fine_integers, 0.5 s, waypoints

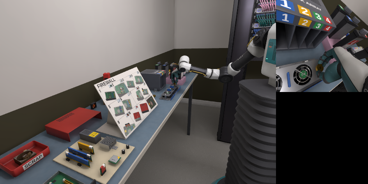R 484 -538 55, 1 0 -100, 46 -89 0, 18, tips 15 30 124, 24 63 125, 6 63 125, -10 40 59, -21 40 53. Base. Camera 563 854 479, 17 -92 -34, -99 -16 -6
48367,-53803,5535,-30496,-7412,-115,1796,1481,3006,12377,2389,6344,12523,594,6262,12490,-958,4038,5892,-2119,3992,5332,0,0,0

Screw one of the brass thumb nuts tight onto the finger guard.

48565,-53771,5535,-30229,8509,-24,331,1587,4033,12078,2275,5724,12378,603,5817,12349,-1011,4173,5646,-2142,4168,5116,32,-5,2
